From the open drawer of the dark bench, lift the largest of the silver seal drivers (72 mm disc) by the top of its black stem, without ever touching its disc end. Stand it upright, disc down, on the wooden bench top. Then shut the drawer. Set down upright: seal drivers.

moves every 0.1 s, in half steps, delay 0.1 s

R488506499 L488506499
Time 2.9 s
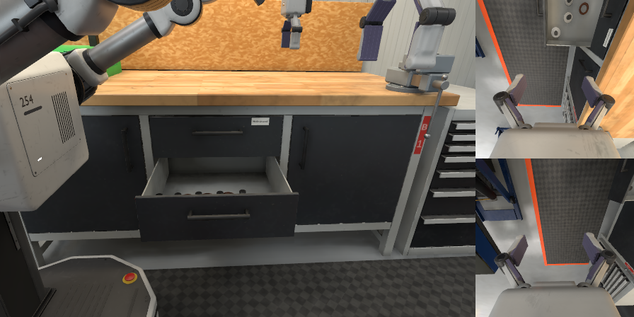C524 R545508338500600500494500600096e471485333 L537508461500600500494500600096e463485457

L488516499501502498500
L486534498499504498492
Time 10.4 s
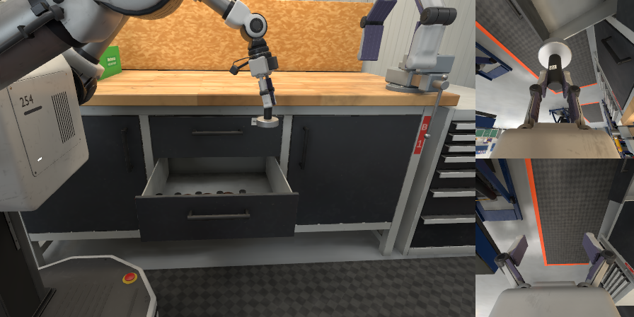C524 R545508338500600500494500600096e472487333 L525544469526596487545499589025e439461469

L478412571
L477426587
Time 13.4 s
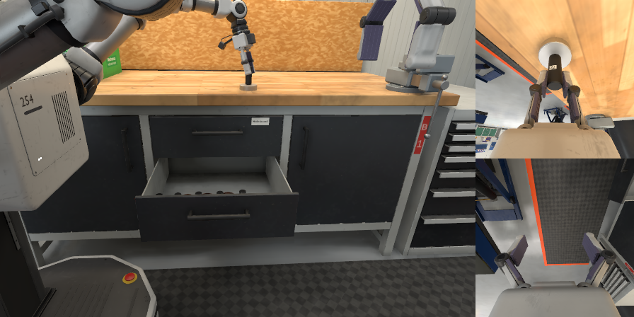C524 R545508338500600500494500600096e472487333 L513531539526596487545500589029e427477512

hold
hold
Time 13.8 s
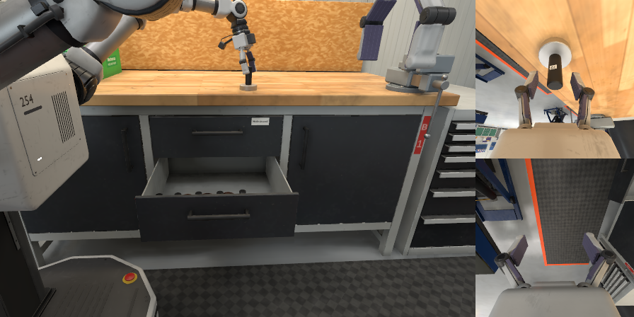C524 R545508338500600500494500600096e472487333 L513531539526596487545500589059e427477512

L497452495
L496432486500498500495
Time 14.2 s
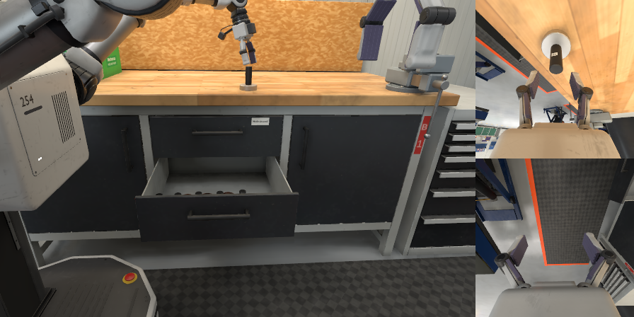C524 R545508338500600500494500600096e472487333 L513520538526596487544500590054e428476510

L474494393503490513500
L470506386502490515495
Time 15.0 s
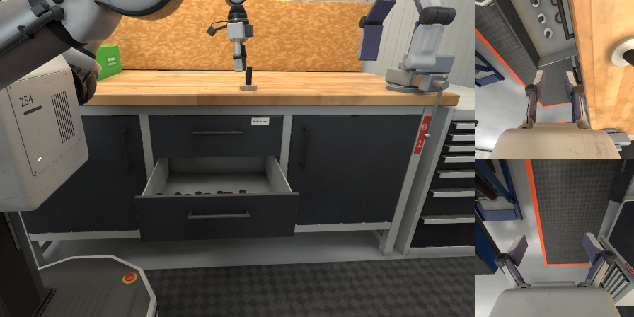C524 R545508338500600500494500600096e472487333 L503526495508600495530502595036e421457489

L479582413500490515500
L481588422500490515496
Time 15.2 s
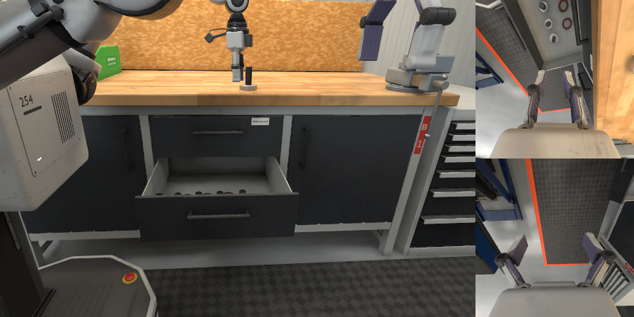C524 R545508338500600500494500600096e472487333 L501533485503600496527503596031e424456482

L482592424500488515500
L481594426500488515496
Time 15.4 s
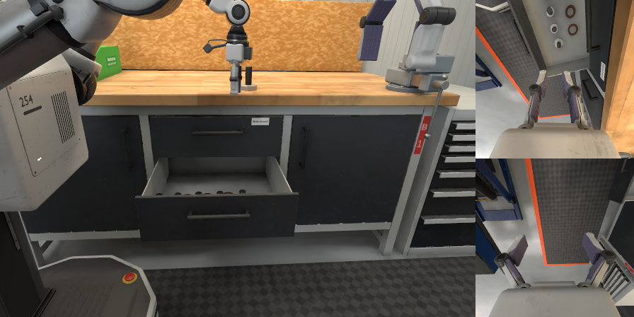C524 R545508338500600500494500600096e472487333 L499542478498600497523503597027e428456476

L481594426501490513500
L481594426501490513495
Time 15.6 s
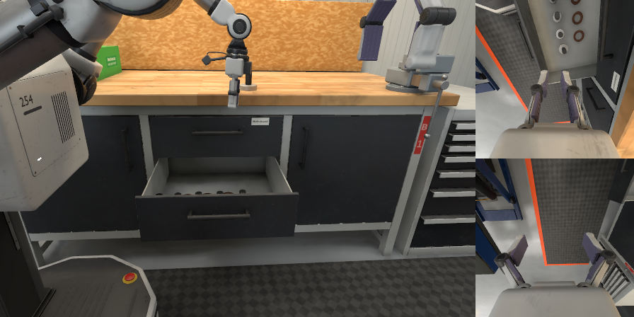C524 R545508338500600500494500600096e472487333 L497551470492600498518503598023e433457469

L481592426501490513500
L481594428500490515496
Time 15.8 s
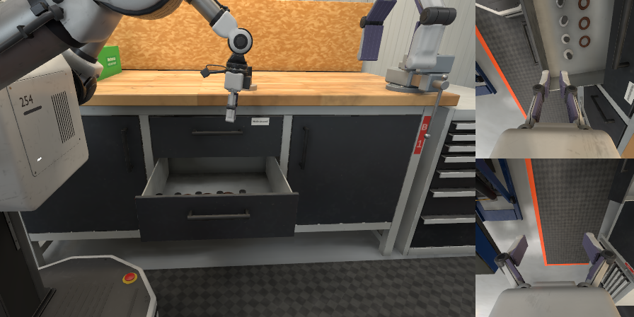C524 R545508338500600500494500600096e472487333 L496558464489599499516503599018e438459462

L483594429500490515500
L483596427500488515496
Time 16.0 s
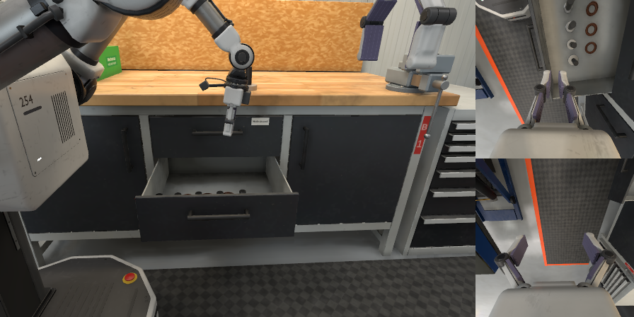C524 R545508338500600500494500600096e472487333 L493570455483598499511503599014e444463454

L483594427501488513500
L481594426501490513500
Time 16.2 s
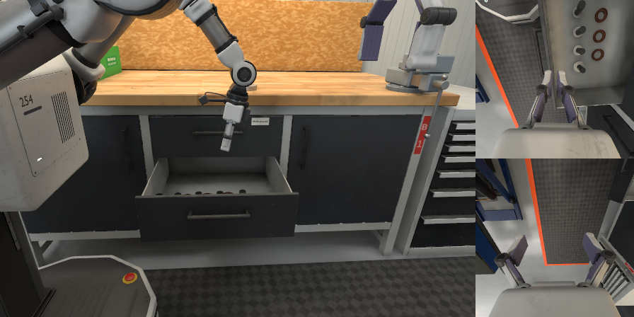C524 R545508338500600500494500600096e472487333 L492579448477597499507502600009e450469445

L483594429501490513500
L483594429501490513491
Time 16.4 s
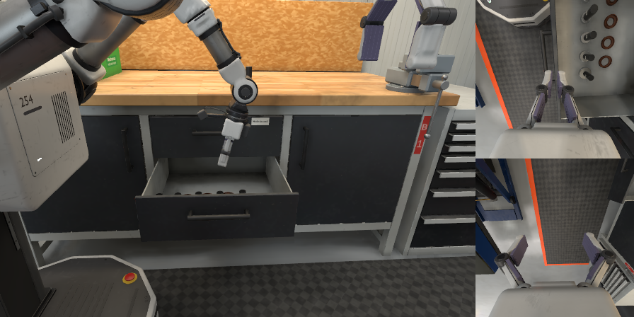C524 R545508337500600500494500600096e472487333 L490589440473596500504501600009e455475437

L484598431501488513500
L486600440501488513500
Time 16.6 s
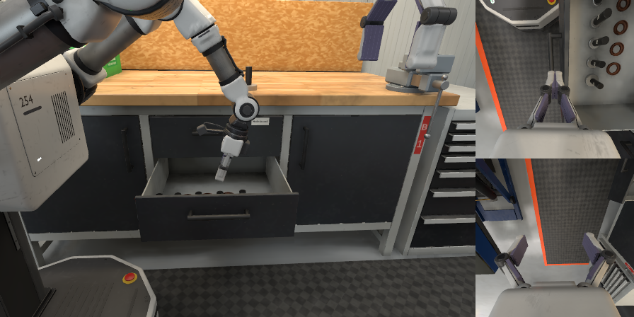C524 R545508337500600500494500600096e472487333 L488598433468595500500500600000e459483430

L488600453499490510500
L491598466
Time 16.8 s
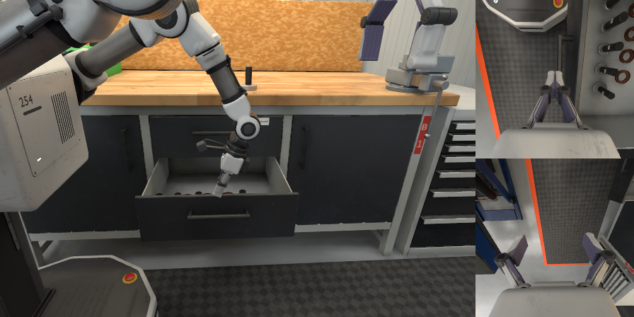C524 R545508337500600500494500600096e472487333 L487606428465594500497499600000e463492425

L495598480
L496596491498500499500
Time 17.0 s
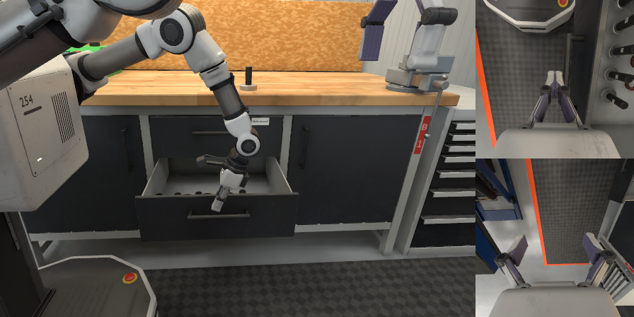C524 R545508337500600500494500600096e472487333 L486615425462593499495499600000e466500424

L499582498
L500564500
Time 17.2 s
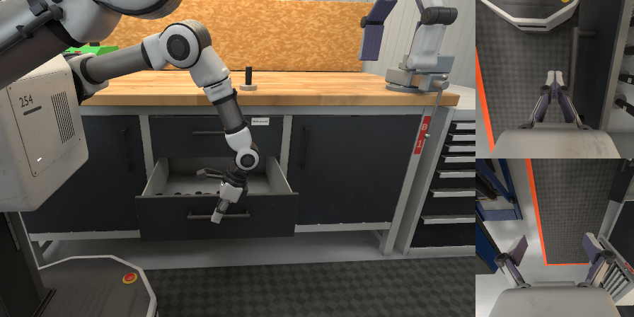C524 R545508337500600500494500600096e472487333 L486627423462592499495499600000e469508424

L499538502
hold
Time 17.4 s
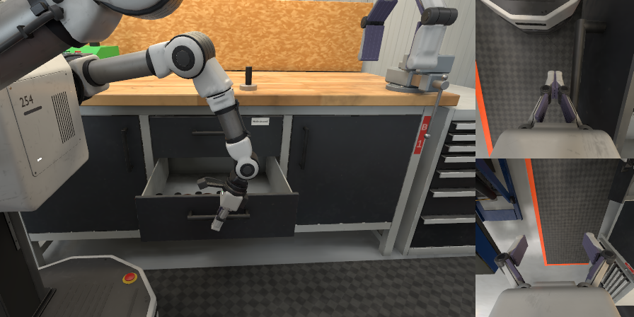C524 R545508337500600500494500600096e472487333 L486633423462592498495499600000e471514426

L500504500
hold
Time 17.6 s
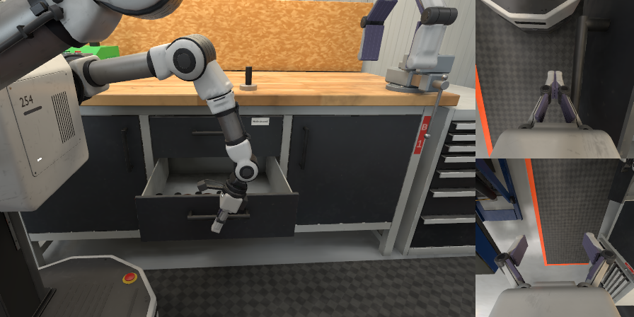C524 R545508337500600500494500600096e472487333 L486634424462592498495500600000e472515426

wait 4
L499502502
hold
hold
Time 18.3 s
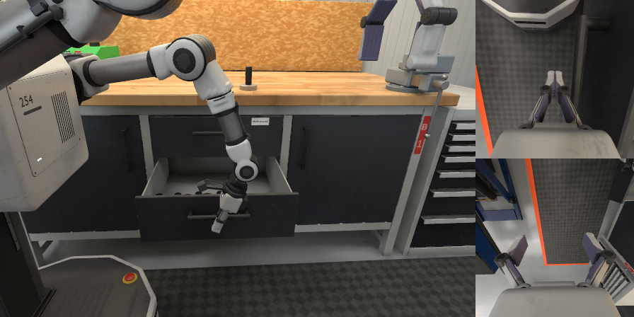C524 R545508337500600500494500600096e472487333 L486634423462593498495500600000e472515426

L499502502
L499502510
L498504522502500499500
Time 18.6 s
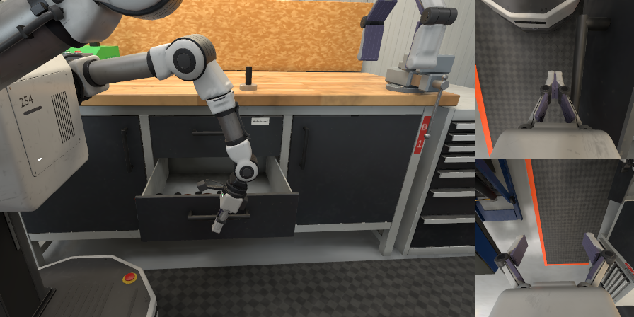C524 R545508337500600500494500600096e472487333 L486634424462593498495500600000e472515426

L498504535504500499500
L498504543506500500500
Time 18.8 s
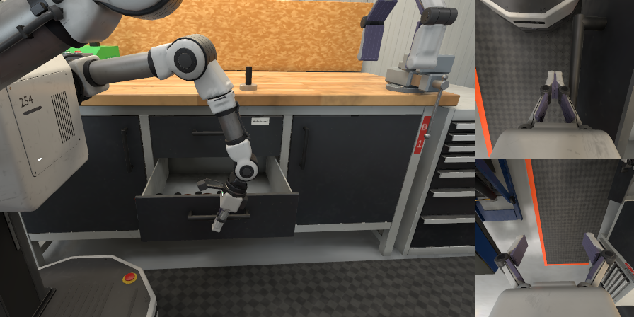C524 R545508337500600500494500600096e472487333 L486634426462593499495499600000e472515428

L498504560508500500500
L495504577512500501500
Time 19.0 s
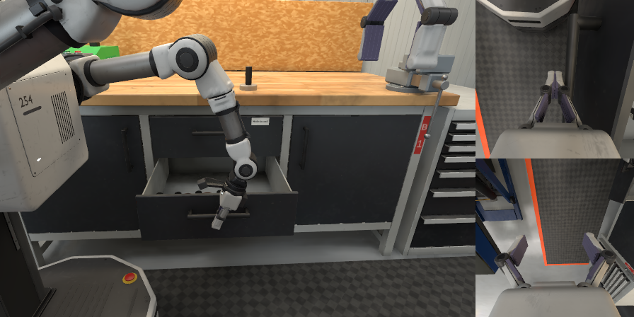C524 R545508337500600500494500600096e472487333 L486634429462593501494497600000e473515430

L494504594514500502500
L493504604516500501500
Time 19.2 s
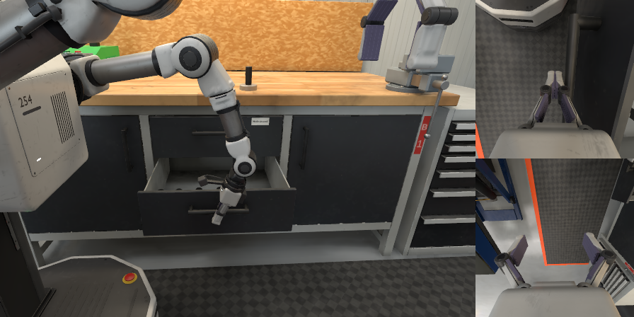C524 R545508337500600500494500600096e472487333 L486634436462592504494493600000e474515435

L493506606516502501500
L492506608518502501500
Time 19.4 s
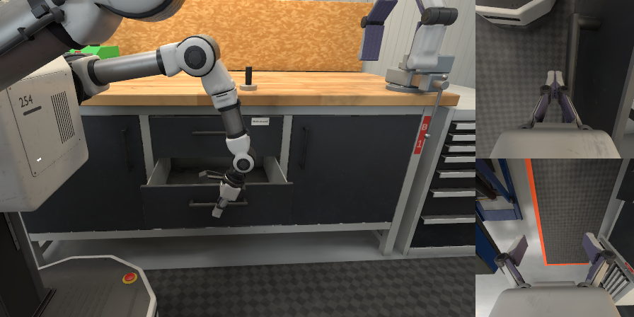C524 R545508337500600500494500600096e473488333 L485635447462592509494488599000e475515442

L493506606518500501500
L493504606518500501500
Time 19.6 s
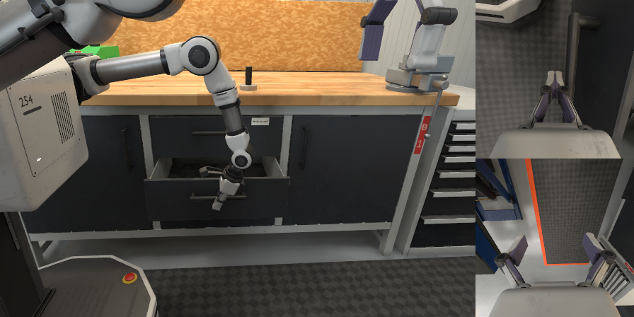C524 R545508337500600500494500600096e473488333 L484635458461591514494482598000e475515449

L492504608518502501500
L492504608518502501500
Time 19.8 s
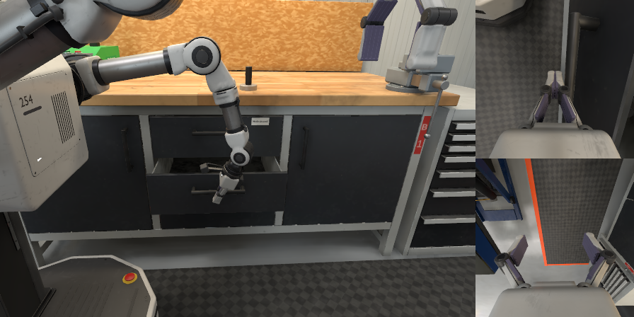C524 R545508337500600500494500600096e472487333 L484635469461590520494476597000e475516456

L493504606518500501500
L494504602518500501500
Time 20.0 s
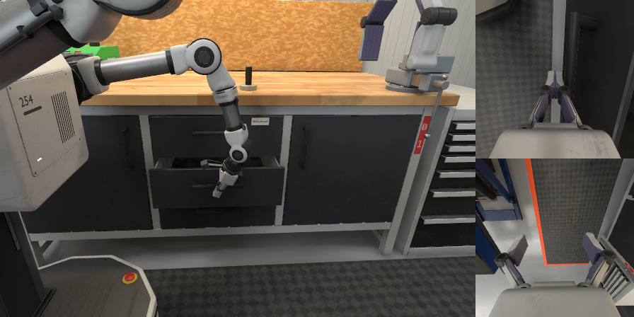C524 R545508337500600500494500600096e472487333 L483636477461589524495472596000e475517464

L494504588516500501500
L496504574515502500500
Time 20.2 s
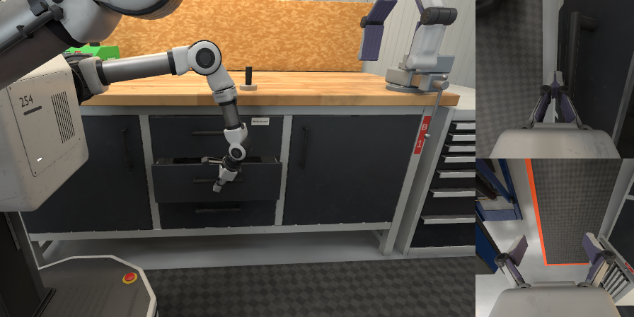C524 R545508337500600500494500600096e472487333 L483636488461587529494466594000e474518471

L495502555512502501500
L498502537
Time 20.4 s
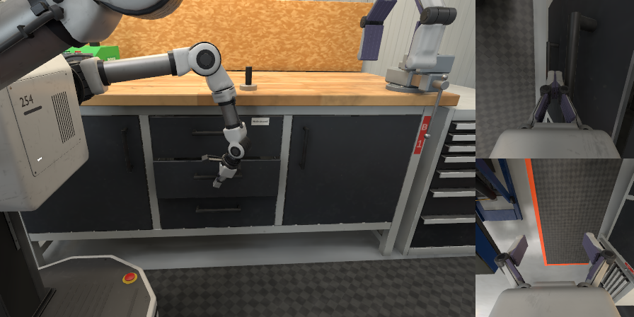C524 R545508338500600500494500600096e472487333 L482636498460585534495461592000e473520476

L499502518504500501500
L499500502
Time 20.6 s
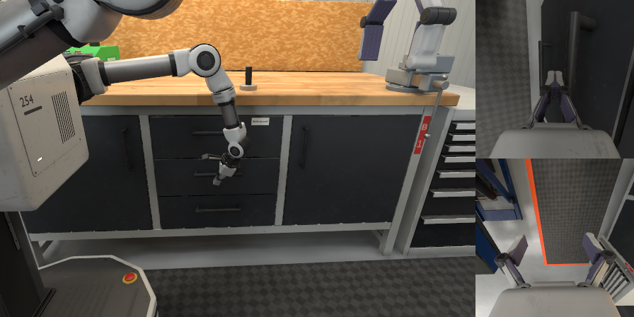C524 R545508338500600500494500600096e472487333 L482636503460584537495458591000e473521478

L500496485
L500490469501500498515
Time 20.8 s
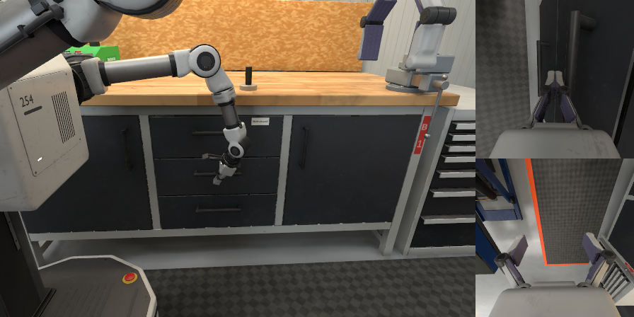C524 R545508338500600500494500600096e472487333 L482636503460584537495458591000e473521478

L501480444
L503470424500500500540
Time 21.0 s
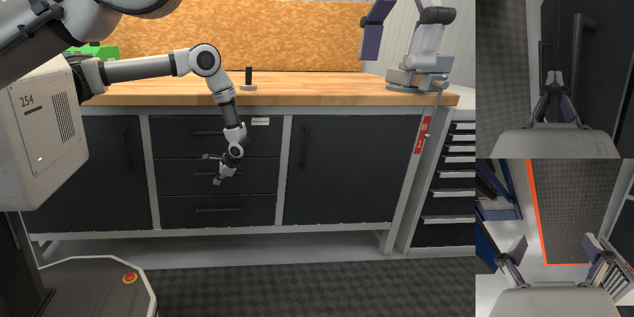C524 R545508338500600500494500600096e472487333 L482635500460584537495457590000e473520476

L504458412499500502537
L505450408500500500540
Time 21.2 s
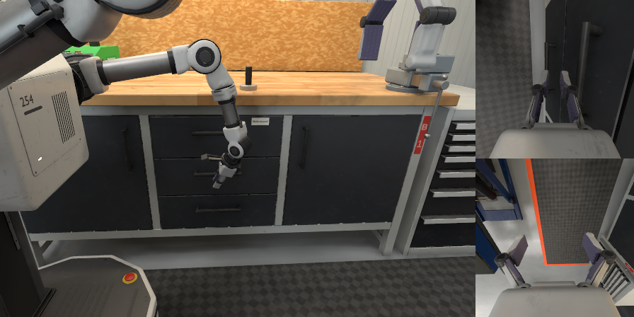C524 R545508338500600500494500600096e472487333 L482632493461584538495457590030e474516469

L507448410500498500532
L504452418498498501532
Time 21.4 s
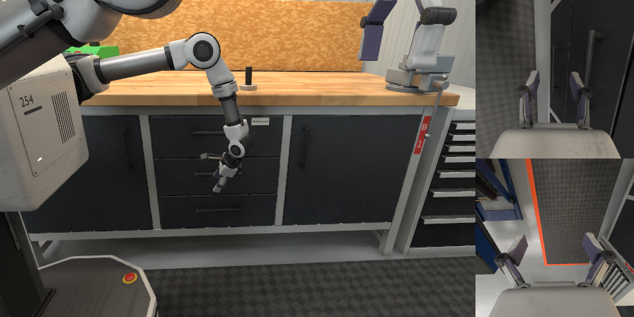C524 R545508338500600500494500600096e472487333 L483627484461584538496457590064e474511461

L501466438
L499478458
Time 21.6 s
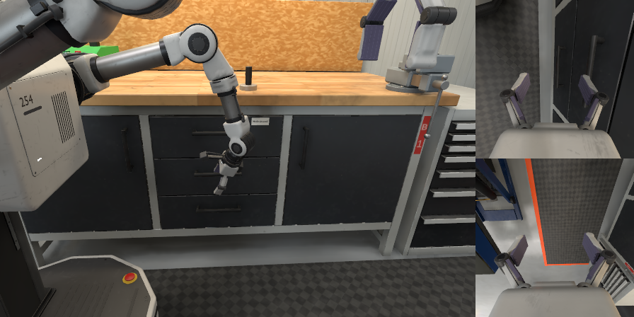C524 R545508337500600500494500600096e472487333 L484622475461584538495457590094e473507452

L500490479
hold
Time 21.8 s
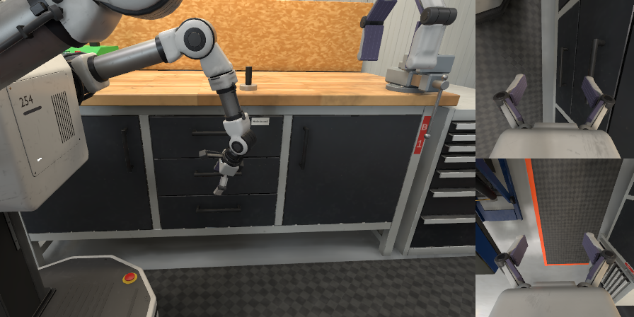C524 R545508337500600500494500600096e472487333 L484619470460584538495457590096e472505448

hold
L499502502500500500500
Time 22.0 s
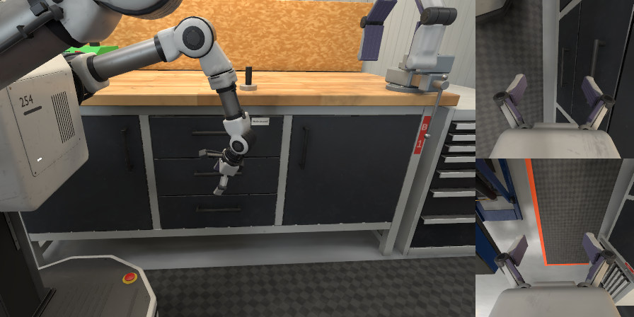C524 R545508337500600500494500600096e472487333 L484619469460584537495457590096e472504447

hold
hold
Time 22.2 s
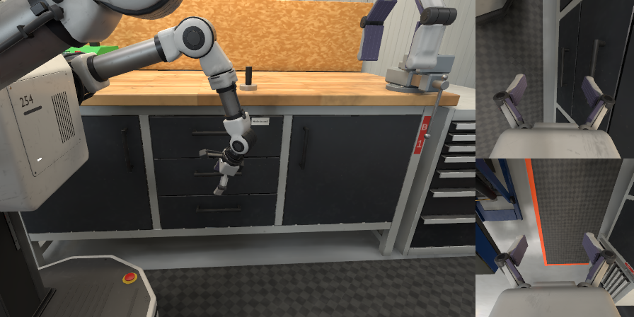C524 R545508338500600500494500600096e472487333 L484619469460584537495458590096e472504447

hold
hold
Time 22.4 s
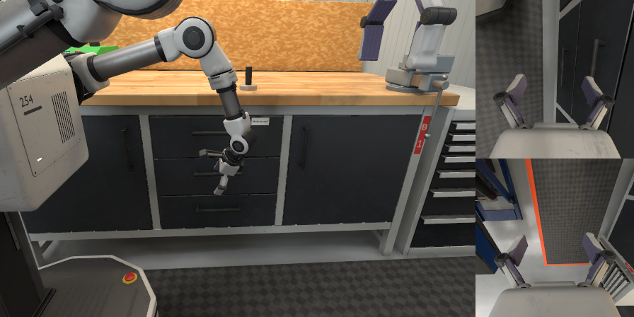C524 R545508337500600500494500600096e472487333 L484619469460584537495457590096e472504447

hold
hold
